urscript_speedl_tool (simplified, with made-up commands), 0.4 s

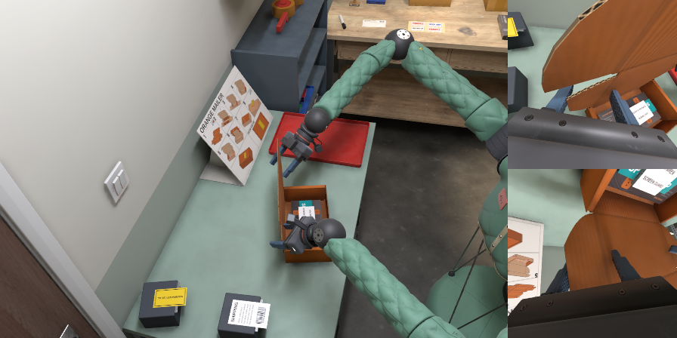R -20 1148 1096, -66 61 -43, 53 -2 -85, 68. L -27 1149 809, -64 61 46, 57 -2 82, 67. Base. Camera 1320, -7 72 69, 100 10 0

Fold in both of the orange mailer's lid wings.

right: speedl(in_tool([0.008, 0.015, -0.014, 0.49, 0.18, 0.38]), a=5)
right: rq_move(105)
left: speedl(in_tool([-0.008, 0.015, -0.014, 0.49, -0.17, -0.38]), a=5)
left: rq_move(103)
set_base([0.000, 0.000, 0.000])
